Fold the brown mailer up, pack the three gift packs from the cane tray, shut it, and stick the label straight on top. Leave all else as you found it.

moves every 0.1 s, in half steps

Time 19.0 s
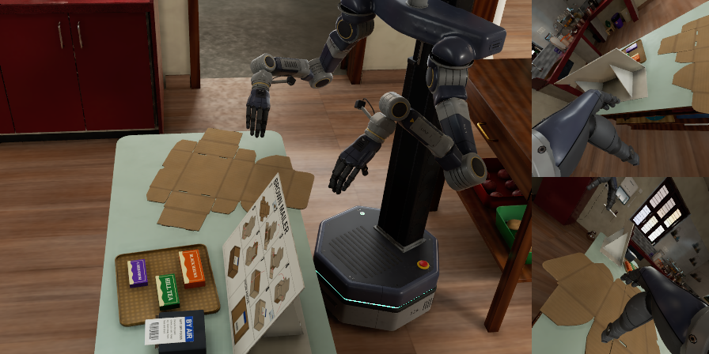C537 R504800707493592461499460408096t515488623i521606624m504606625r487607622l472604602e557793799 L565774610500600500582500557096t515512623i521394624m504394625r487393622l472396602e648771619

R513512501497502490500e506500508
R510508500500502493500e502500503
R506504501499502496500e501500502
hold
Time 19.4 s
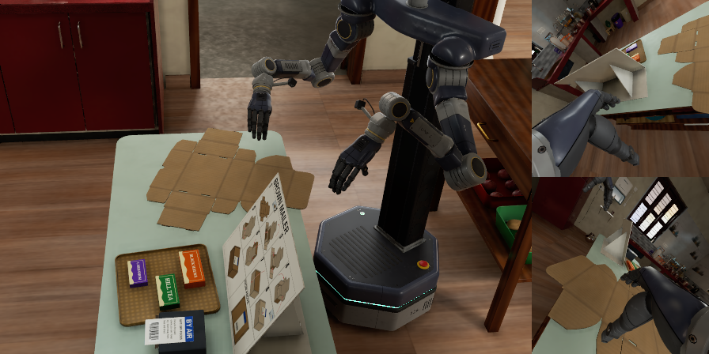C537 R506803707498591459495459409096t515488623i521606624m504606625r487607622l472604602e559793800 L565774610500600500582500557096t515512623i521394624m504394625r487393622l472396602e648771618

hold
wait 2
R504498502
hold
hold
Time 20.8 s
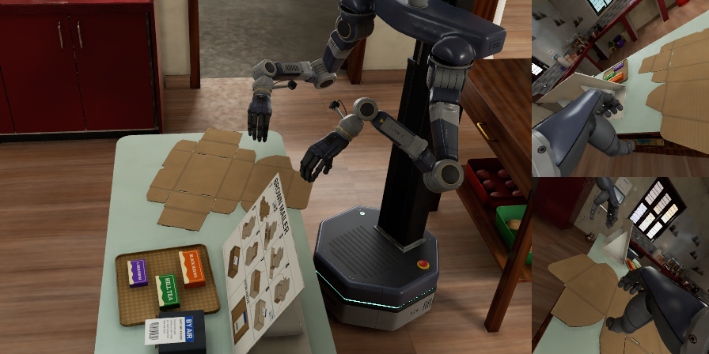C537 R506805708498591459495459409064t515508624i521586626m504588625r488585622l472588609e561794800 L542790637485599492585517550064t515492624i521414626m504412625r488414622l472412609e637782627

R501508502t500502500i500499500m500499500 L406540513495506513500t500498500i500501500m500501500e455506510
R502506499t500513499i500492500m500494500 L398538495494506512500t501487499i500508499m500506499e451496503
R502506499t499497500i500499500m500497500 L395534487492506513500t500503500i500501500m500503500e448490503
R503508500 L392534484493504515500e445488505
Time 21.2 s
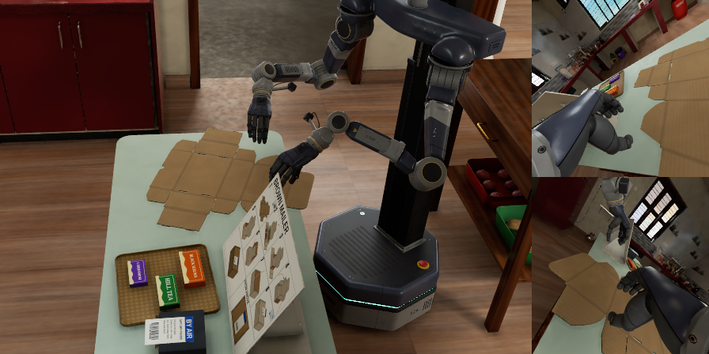C537 R506807707498591459495459409051t515516624i521581626m504583625r488583622l472584610e561794799 L518798636477596488585526545051t516485624i521419625m504417625r488417622l472416610e625781628

R501508502 L394536483495504513500i500498500e441486510
R501506502 L393534481495504513500e438484513
R503506500 L393534481492504513500e433480516
R503508500 L393534481493504515500e429478521
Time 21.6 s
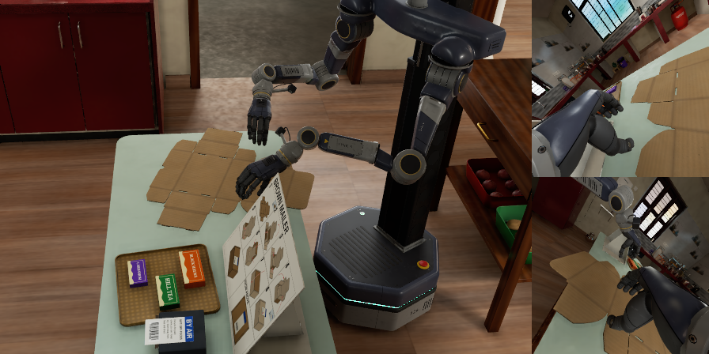C537 R506809707498591459495459409055t514512625i521582626m504583625r488583622l472584610e562795799 L494807632468593484584536541056t515489625i521418625m504417625r488417622l472416610e611777631

R503506500 L401530482495504513500
R503504500 L440516489497502510500
hold
R503498500 L502494496500500503500
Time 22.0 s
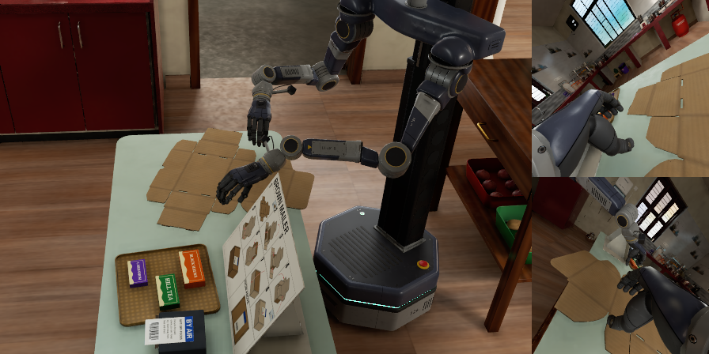C537 R506810708498591459495459409055t514512625i521582626m504583625r488583622l472584610e563795798 L482810630463592483583540539056t515489625i521418625m504417625r488417622l472416610e601774634

hold
hold
hold
hold
L503498498
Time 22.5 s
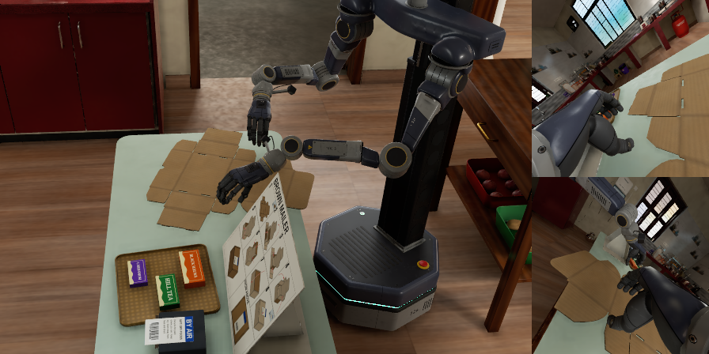C537 R506810707498591459495459409055t514512625i521582626m504583625r488583622l472584610e563795798 L482810630463591483583541538056t515489625i521418625m504417625r488417622l472416610e601774634

hold
hold
hold
R503524500 L503524500
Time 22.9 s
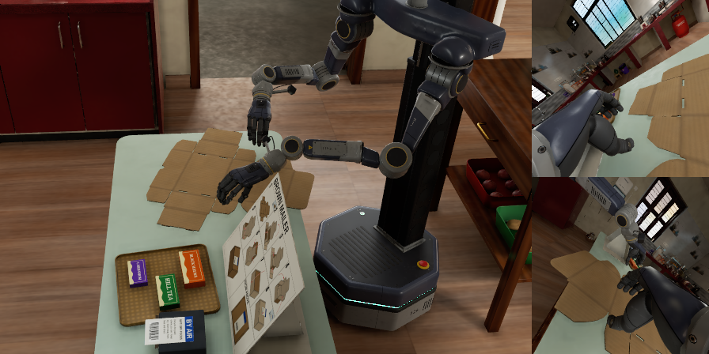C537 R506811708498591459495459409055t514512625i521582626m504583625r488583622l472584610e563795798 L483810629463591483583541538056t515489625i521418625m504417625r488417622l472416610e602774634

R502550503 L504548502
R501550502 L504550502
R503538500 L502538499
R503528500 L503528500
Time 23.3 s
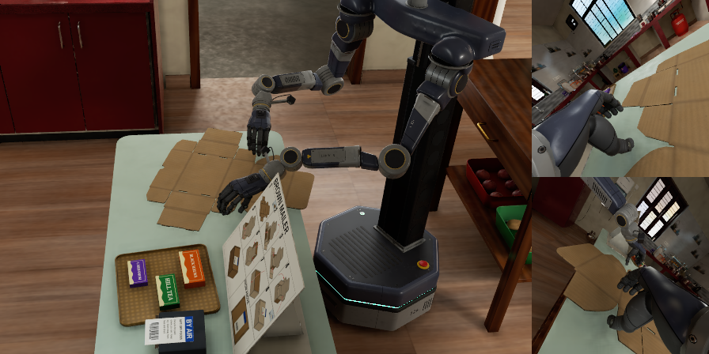C537 R506821708498591459495459409055t515512625i521582626m504583625r488583622l472584610e568798795 L483821630463591483583540539056t515489625i521418625m504417625r488417622l472416610e602777638

R503520500 L503520500
R503510500
R503506500 L504506499
Rt501498500
Rt501497500
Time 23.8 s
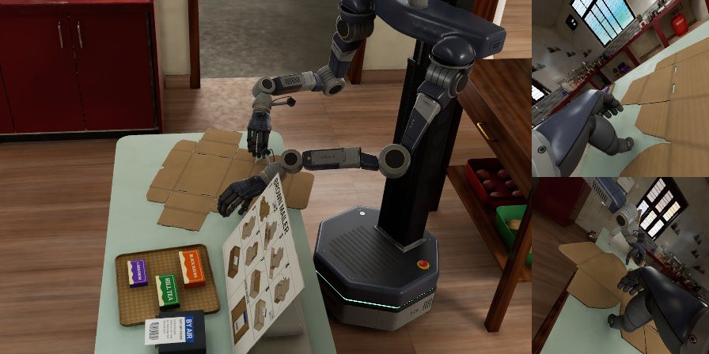C537 R506823708497591459495459409053t514514624i521582626m504583625r488583622l472584610e568798795 L483822630463591483583541538054t515487624i521418625m504417625r488417622l472416610e602778638

R500506497t501496500 L500504500t500502500
R499504491 L500504510t500503500
R494504485t501496500 L498504521t500503500
R492506481t501497500 L498504528t501504500e493500507
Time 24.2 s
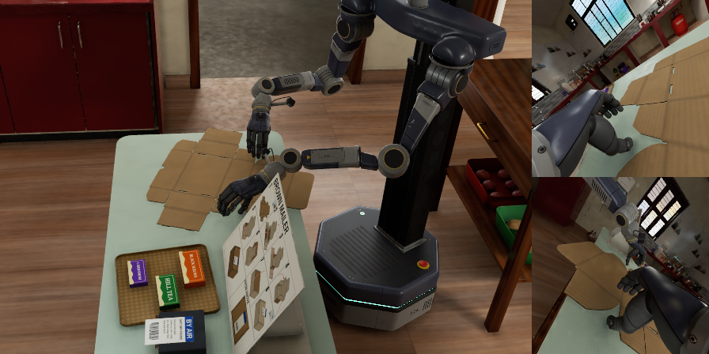C537 R505822707498592460495460409057t516511624i521582626m504583625r488583622l472584610e566798795 L483822632463591483583541538054t514487624i521418625m504417625r488417622l472416610e601778639

R492506481 L499504530
R492506481 L501504529500498500500t502505500
R490506480t498500501 L507504527
R492506481t497500501 L525504521500494500500t503506500
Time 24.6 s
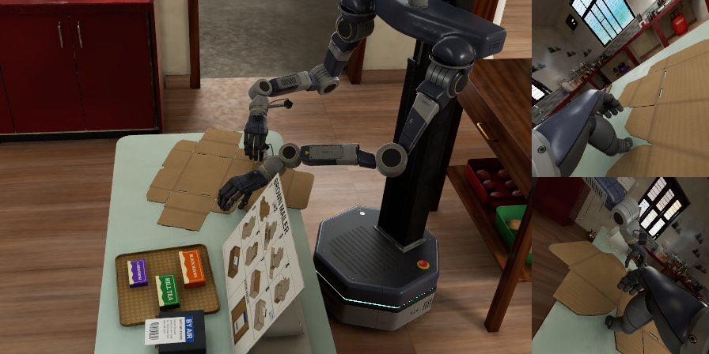C537 R503822703498592460495460408058t518510624i521582626m504583625r488583622l472584610e562797794 L483822638463591483583541539053t513486624i521418625m504417625r488417622l472416610e601779641

R493506483498498501500t496501501 L543504516500490500500
R503506490498494501500 L553504512500488500500t502507500
R516506501497492500500t495500500e502500503 L556504509500488500500
R526506509497490500500e512502506 L556504509500488500500
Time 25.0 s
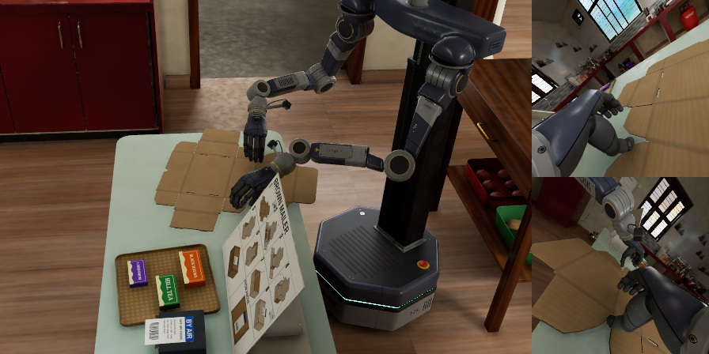C537 R504822702500592460498460408055t513512625i521582626m504583625r488583622l472584610e559796795 L493822641464591480579541546054t517487624i521418625m504417625r488417622l472416610e609786642

R534506513498486501500 L557506511500488500500t499507500
R536504516498484501500t502496500 L557506511499488498500e537524510
R537502518499484498500t504495500 L558504512499488498500t498508501e535522512
R536502519499484498500t505494500 L557506514500486500500t497508501
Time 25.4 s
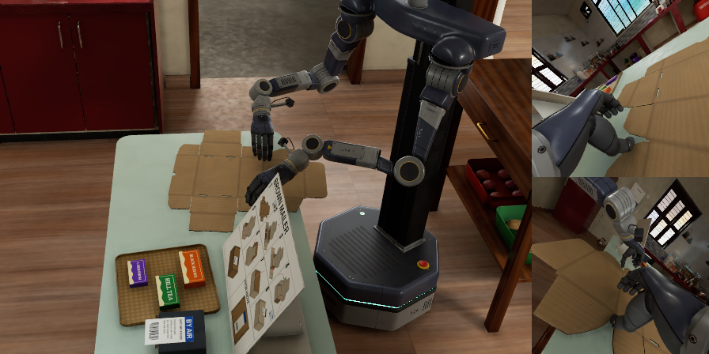C537 R511823705503592460508460409052t510515624i521582626m504583625r488583622l472584610e563796796 L505822643466591476575541552054t517487624i521418625m504417625r488417622l472416610e617791645

R536502519499484498500t506493500 L555506512500486500500
R536504519499484498500t506493500 L557506514500488497500t497509500
R536504519500484500500t506493500 L557506514500488497500
R536504519502484499500 L557508514499486498500t497510499
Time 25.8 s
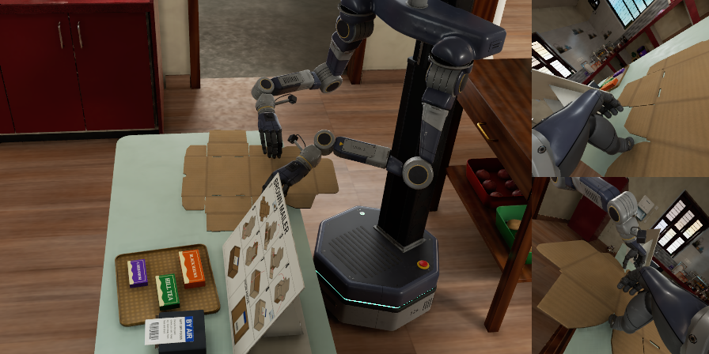C537 R518823709508591460519459411054t513513624i521582626m504583625r488583622l472584610e566796797 L516822646469591474569541560054t516487625i521418625m504417625r488417622l472416610e626797651

R533504516500484497500t506493501 L554508513499488498500e534516527
R520504510t505493501 L533506508
R509502506t505493501 L513504501500498500500t497511499
R505490504 L503494498
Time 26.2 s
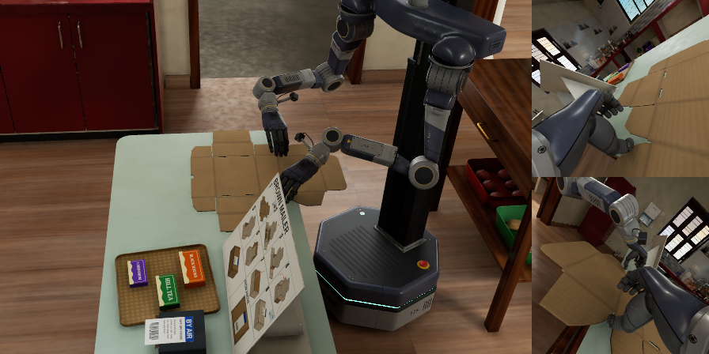C537 R522822712511591461525459412055t515512624i521582626m504583625r488583622l472584610e567796798 L523822647470591472566541563056t515489624i521418625m504417625r488417622l472416610e631799655

R502474506500498500500 L504476495
R501450512t500499500e484486519 L506450488t499505500
R502430520t497504500e481482526 L508428480t501496501
R503414528t496505500e478480528 L509412474t502492501
